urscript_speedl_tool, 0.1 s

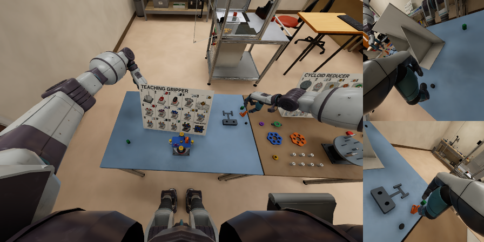R 446 656 476, -5 100 5, -39 -6 92, 13, tips 22 35 153, 23 82 155, 9 54 93. L -277 677 628, 1 100 0, -73 1 68, 13, tips 24 -35 133, 26 -82 135, 9 -54 93. Base. Head 0 60. Camera 748, 0 87 50, 100 0 0

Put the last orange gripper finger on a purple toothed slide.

speedl(in_tool([0.000, 0.000, 0.000, 0.00, 0.00, 0.00]), a=5) # right
rq_move(228) # right
set_thumb([0.000, 0.000, 0.000]) # right
set_index([0.000, 0.000, 0.000]) # right
set_middle([0.000, 0.000, 0.000]) # right
speedl(in_tool([0.000, 0.000, 0.000, 0.00, 0.00, 0.00]), a=5) # left
rq_move(228) # left
set_thumb([0.000, 0.000, 0.000]) # left
set_index([0.000, 0.000, 0.000]) # left
set_middle([0.000, 0.000, 0.000]) # left
set_base([0.000, 0.000, 0.00])
set_head([0.00, 0.00])
